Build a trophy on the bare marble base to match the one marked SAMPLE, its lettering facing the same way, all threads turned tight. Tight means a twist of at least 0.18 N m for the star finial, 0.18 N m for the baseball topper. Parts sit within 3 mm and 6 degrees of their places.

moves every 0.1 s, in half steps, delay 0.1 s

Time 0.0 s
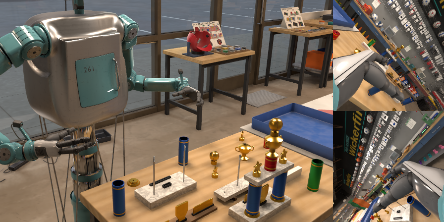C520 R428619508579485559559495420096t515488623i521606624m504606625e321592524 L520629630458497410411486543096t515512623i521394624m504394625e447626689

hold
R503500501
R509502500497502504500
R520508503493504508500
R532512506486504512500e510506493
R544516507481506516500e514506488
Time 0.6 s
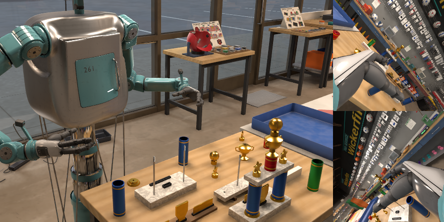C520 R430620509580488559558495419096t515488623i521606624m504606625e322593524 L520629629458497410411486543096t515512623i521394624m504394625e447626689

R553518511478506523500e518508486
R556522516474504527500e519510485
R557526523467500533500e523510484
R553528529465498536500e525510483
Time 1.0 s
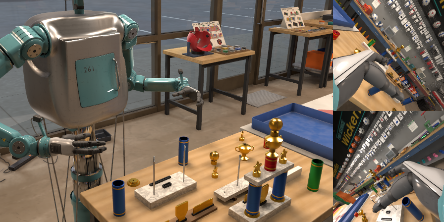C520 R441625511582510556557490418096t515488623i521606624m504606625e326595521 L520629629457497410411486543096t515512623i521394624m504394625e447626689

R547528534461494538500
R538528539459488539500
R526526541458482542500e529504478
R513526543458478542500e529502478
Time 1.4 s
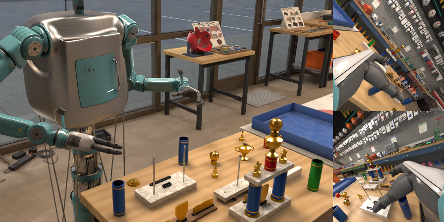C520 R451632518572547551564484425096t515488623i521606624m504606625e331598517 L520629629458497410411486543096t515512623i521394624m504394625e447626689

R501524542459476539500e527502479
R492518536462474535500e526500480
R484514531466474534500e522498482
R482510525470476529500e521496485
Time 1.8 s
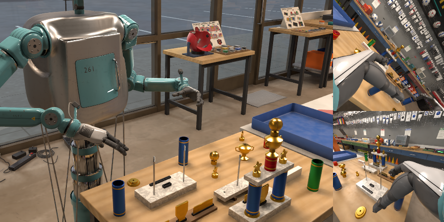C520 R451638526546578542580484442096t515488623i521606624m504606625e337598513 L520629629457497410411486543096t515512623i521394624m504394625e447626689

R483508520476480524500e519498488
R487504514484484517500e513498491
R490502507489490510500
hold
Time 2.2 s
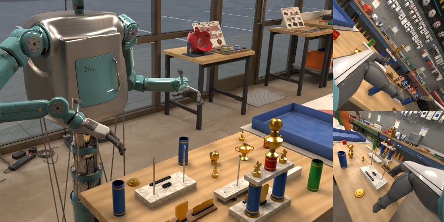C520 R447641530525592532590490458096t515488623i521606624m504606625e341598511 L520629630458497410411486543096t515512623i521394624m504394625e447626689

R498500501498498501500
hold
hold
hold
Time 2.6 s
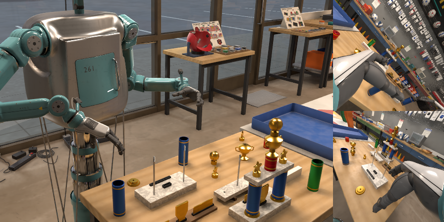C520 R446641531522593530591491460096t515488623i521606624m504606625e341598510 L520629629458497410411486543096t515512623i521394624m504394625e447626689

Ri499500500m500490500
Ri497500500m500466493
Ri495500500m501445471
Ri495500500m502451457
Rm502473461
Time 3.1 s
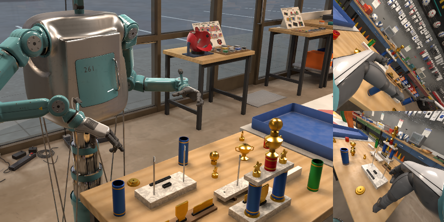C520 R446641531522593530591491460079t515488623i517605624m504560608e341598510 L520629629458497410411486543096t515512623i521394624m504394625e447626689

hold
Rm500498493
Rm500499495
hold
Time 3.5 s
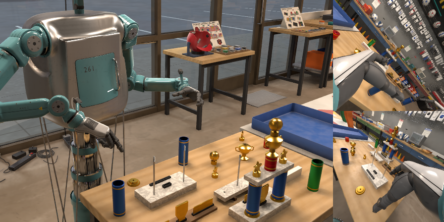C520 R446641531522593530591491460072t515488623i515605624m506544578e341598510 L520629630458497410411486543096t515512623i521394624m504394625e447626689

hold
hold
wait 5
R506514508501504502500t500504501i500490502
R515528517502508504500t500510501i500485501
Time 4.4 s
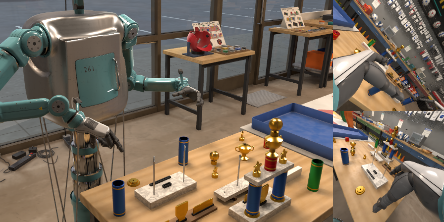C520 R446641531522593530591491460072t515488623i515605624m506543575e341598510 L520629630458497410411486543096t515512623i521394624m504394625e447626689

R524544528505512504500t500511501i500484497
R529556539505516504500t500512500i500488491
R533564542504518507500t500510495i501489483
R534566543504518507500t500512488i500495491
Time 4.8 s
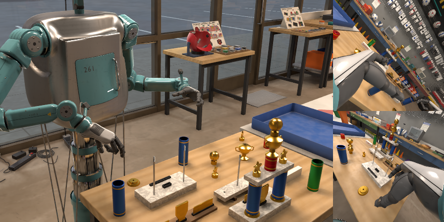C520 R451650536522593531588495452050t515500624i515586621m506543575e347609518 L520629629458497410411486543096t515512623i521394624m504394625e447626689

R534566543503516505500t500512483i500497492
R534566543503514505500t501509493i500497498m500500499
R533568542t500509501i502488494m500500497
R530570536500504500500t500501498i500499499m501500500
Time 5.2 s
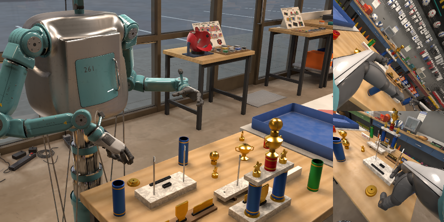C520 R458664546521593531582501442031t516515610i516579609m506543575e355622532 L520629629458497410411486543096t515512623i521394624m504394625e447626689

R522574529t500504495i501497498m500500499
R515574521t500497495i499506501m500500501
R508562512t500498497
R503544505t500497499m500500501e508504507
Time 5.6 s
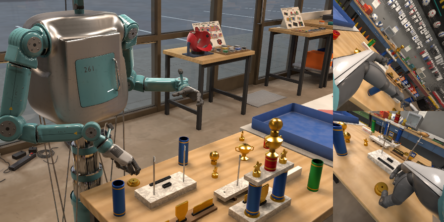C520 R463680552522593531581501441025t516519608i517575607m506543573e361627542 L520629630458497410411486543096t515512623i521394624m504394625e447626689

R500522500e504502498
R499506498
hold
hold
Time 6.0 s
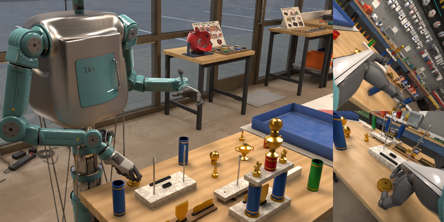C520 R463686553522593530581501441030t516516607i516578608m506543574e362628542 L520629629458497410411486543096t515512623i521394624m504394625e447626689

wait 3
R503502501
R507504501
R510504502
R511504503
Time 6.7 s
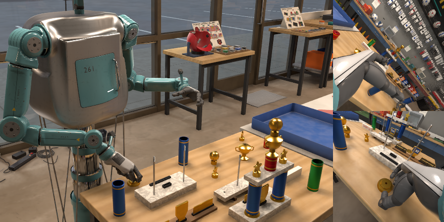C520 R464687553522593530581501441030t516516607i516578608m506543574e362628543 L520629630458497410411486543096t515512623i521394624m504394625e447626689

R510506502
R507508501
R507510501
R505510502
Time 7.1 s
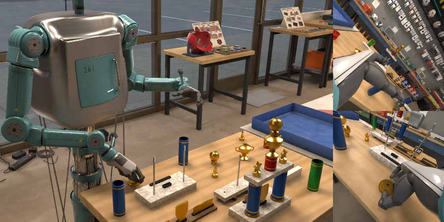C520 R466688554522593530581501441030t516516607i516578608m506543574e364629543 L520629629458497410411486543096t515512623i521394624m504394625e447626689

R504510500500498500500
R502510499
R500512500
R500512500
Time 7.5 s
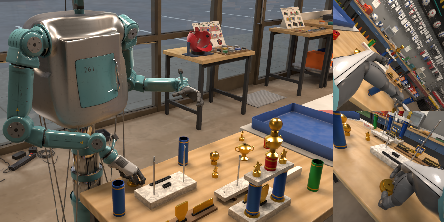C520 R467690554521593531581501441030t516516607i516578608m506543574e366629544 L520629629458497410411486543096t515512623i521394624m504394625e447626689

R500510500
hold
R500500500
hold
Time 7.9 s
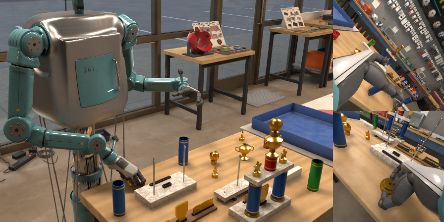C520 R467691554522593531581500441030t516516607i516578608m506543573e366629544 L520629630458497410411486543096t515512623i521394624m504394625e447626689

Rm500500502
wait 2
Rm500501501
hold
Rt500502499i500497500
R497502499t500504499i501495500
Rt500505499m500500501
Rt499502499i500498499m500500499
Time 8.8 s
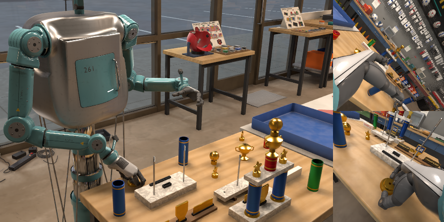C520 R467691554522593531581500441029t516517607i516577608m506544574e366629544 L520629630458497410411486543096t515512623i521394624m504394625e447626689

R500502500t500505499i501495498m500500498
Rt500509498i501491497m500500497
Ri501490497m500500497
Rt500509498m500500497
Rm500500497
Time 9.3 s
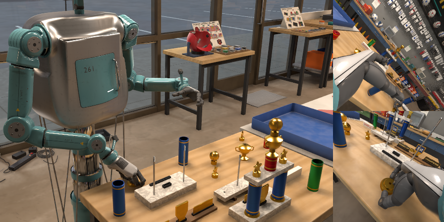C520 R467691554521593531581501441028t517517607i516577608m506544572e366629544 L520629630458497410411486543096t515512623i521394624m504394625e447626689

Rm500500497
Rm500500497
hold
Rm500500497e506494477
Re513484451
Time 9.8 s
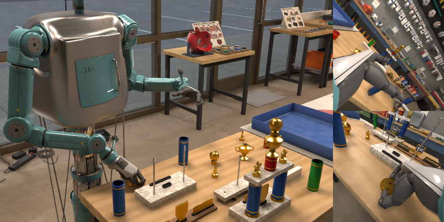C520 R467691554521593531581501441028t517517607i516577608m506544567e366629544 L520629630458497410411486543096t515512623i521394624m504394625e447626689

Re518478439
Rm500501498e522476442
Re525476444
Re529474447
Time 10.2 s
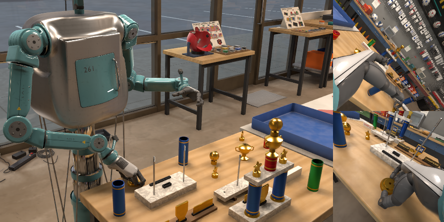C520 R467691554522593530581500441029t517517607i516577608m506545564e369625533 L520629630458497410411486543096t515512623i521394624m504394625e447626689

R500500500500500500500e532472450
Re535470455
Re537470458
Re541468461
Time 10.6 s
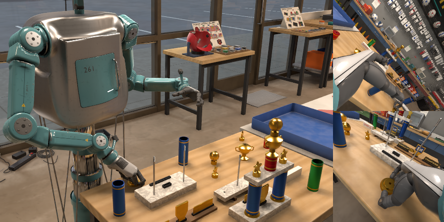C520 R467691554522593530581500441029t517517607i516577608m506545563e376619522 L520629629458497410411486543096t515512623i521394624m504394625e447626689

R500500500500500500500e535472468
Re521484485
hold
hold
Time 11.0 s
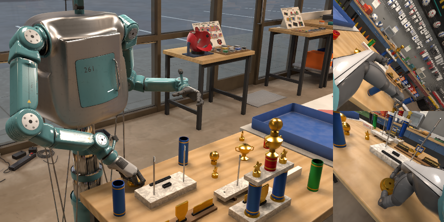C520 R467691554522593530581500441029t517517607i516577608m506545563e383614516 L520629629458497410411486543096t515512623i521394624m504394625e447626689

hold
R502498499
R500480500
R502456499
R512430498
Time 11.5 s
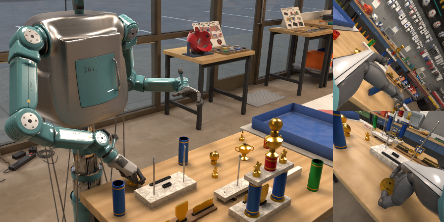C520 R467688554522593530581500441029t517517607i516577608m506545563e383613515 L520629629458497410411486543096t515512623i521394624m504394625e447626689

R527412495t499509497m500500499e519466468
R545406490t500506498i500495499e537460467
R560410489t500505499i500496500e548460475
R556430491t500497502i500498503m500499512
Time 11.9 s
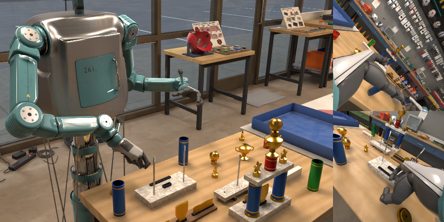C520 R474670552522593530581500441013t517528604i518567605m506545563e386607509 L520629629458497410411486543096t515512623i521394624m504394625e447626689

R529466496t501500502i500498503
Rt501501502i500497502
Ri501496500m500500503
R500500500t500504500i500495500
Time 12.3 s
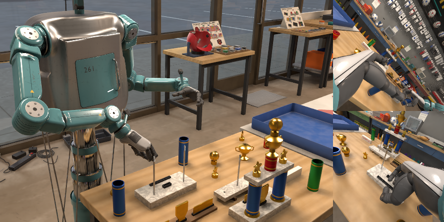C520 R480663551522593530581500441010t517529606i518563608m506544574e392603507 L520629630458497410411486543096t515512623i521394624m504394625e447626689

Rt500504500i500495500
Ri500495500
Rt500503500i501495500
Rt500503500i501495500
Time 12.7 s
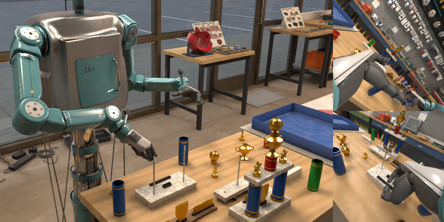C520 R480663551522593530581500441003t517533607i518558608m506543575e392603507 L520629630458497410411486543096t515512623i521394624m504394625e447626689

Rt500503500i501495500
Rt500503500i500495500
Rt500503500
R495502498t500498500i499508500
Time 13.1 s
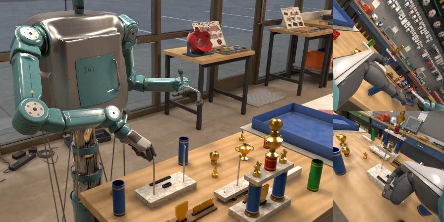C520 R480663551522593530581500441000t517536607i519552608m506543575e392603507 L520629630458497410411486543096t515512623i521394624m504394625e447626689

R479508490500504500500t500491500i498515500
R460518483500508500500t500486500i498519499
R436528472500512500500t499483501i498518500
R419534465500516500500t498488501i498513499e427504493
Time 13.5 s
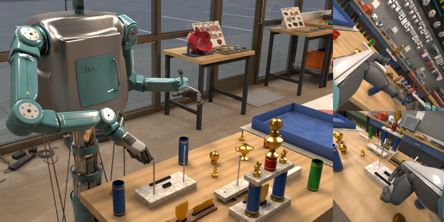C520 R474666549523593529579500438014t517526607i517568608m506543575e388604507 L520629630458497410411486543096t515512623i521394624m504394625e447626689

R411538463498518501500t499492500e421500496
R414544464500520500500e424502501
R425558469500518500500i500501500e438508510
R442566476500516500500e457516518
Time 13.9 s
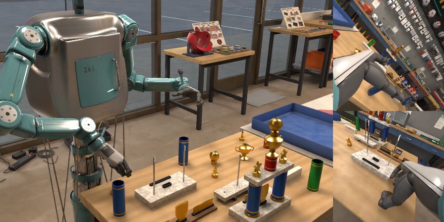C520 R455675541527593526569500428029t516516607i516578607m506543575e371604506 L520629630457497410411486543096t515512623i521394624m504394625e447626689

R468560485500512500500e480520522
R488546495500508500500e496520518
R497524499e503512510
R500506500500502500500e502504504
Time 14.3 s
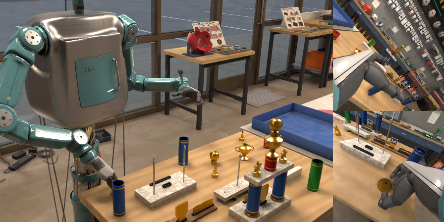C520 R449686538529593524563500423030t516516607i516578607m506543575e365608510 L520629630458497410411486543096t515512623i521394624m504394625e447626689

R500500500e501500502
Re503500501
hold
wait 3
R506502499
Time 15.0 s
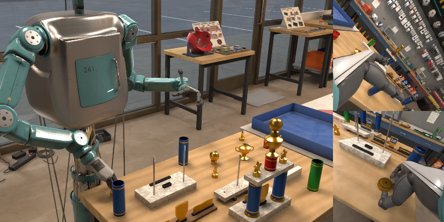C520 R449686538529593524563500422030t516516607i516578607m506543575e365608510 L520629629458497410411486543096t515512623i521394624m504394625e447626689

R510504497
R510504497
R510504497
R510506497
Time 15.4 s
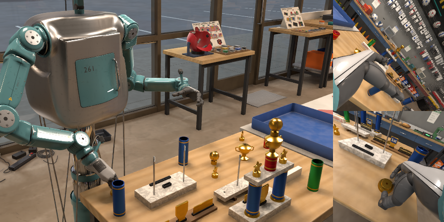C520 R451687538529593524563500422030t516516607i516578607m506543575e367609510 L520629629458497410411486543096t515512623i521394624m504394625e447626689

R508508498
R506508499
R504510500
R503512501
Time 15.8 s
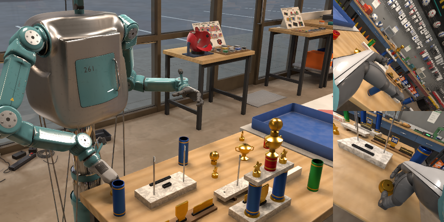C520 R453688537529593524563500422030t516516607i516578607m506543575e368610511 L520629629458497410411486543096t515512623i521394624m504394625e447626689

R500512500
R500510500
R500510500
R500508500
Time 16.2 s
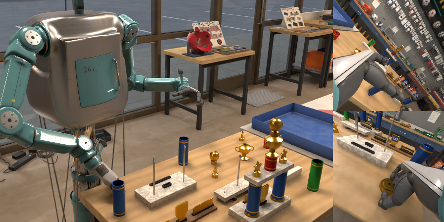C520 R453691537529593524563500422030t516516607i516578607m506543575e369611512 L520629630458497410411486543096t515512623i521394624m504394625e447626689

R498506501
R500500500
Rt499500500
hold
hold
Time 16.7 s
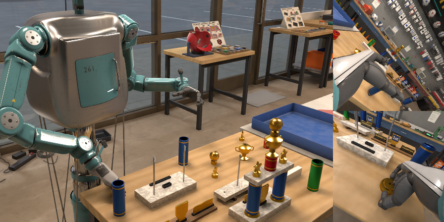C520 R453691537529593524563500422030t516516607i516578607m506543574e369611512 L520629629458497410411486543096t515512623i521394624m504394625e447626689

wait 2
Rt500501500
Rt501505499i501495500
Rt501503499
Rt500499500i500495500
Rt500503499i500498499m500500499
